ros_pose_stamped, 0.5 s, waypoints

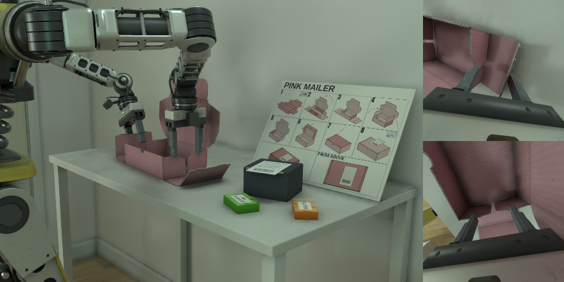R 470 -91 878, 1 0 -100, 100 -4 1, 72. L 479 195 856, -2 -44 -90, 3 90 -44, 65. Base. Camera -326 -1181 1172, 62 76 -19, 78 -63 0
right_pose: {position: {x: 0.4702, y: -0.0911, z: 0.8781}, orientation: {x: 0.722, y: 0.692, z: 0.005, w: 0.004}}
right_gripper: {position: 0.0723}
left_pose: {position: {x: 0.4787, y: 0.1954, z: 0.8561}, orientation: {x: -0.018, y: -0.974, z: 0.227, w: 0.006}}
left_gripper: {position: 0.0645}
base: {forward: 0.0000, left: 0.0000, turn_left: 0.000}

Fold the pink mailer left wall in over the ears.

right_pose: {position: {x: 0.4658, y: -0.0912, z: 0.8633}, orientation: {x: 0.722, y: 0.692, z: 0.001, w: -0.001}}
right_gripper: {position: 0.0733}
left_pose: {position: {x: 0.4784, y: 0.1451, z: 0.9017}, orientation: {x: -0.017, y: -0.966, z: 0.259, w: 0.007}}
left_gripper: {position: 0.0642}
base: {forward: 0.0001, left: -0.0001, turn_left: 0.000}
